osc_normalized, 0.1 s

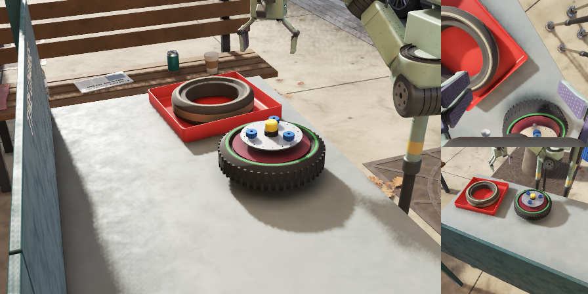R 515 -272 1080, 0 0 -100, -80 60 0, 120. Camera 1036 962 1547, -25 -83 -49, -95 31 -4

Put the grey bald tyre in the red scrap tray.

done
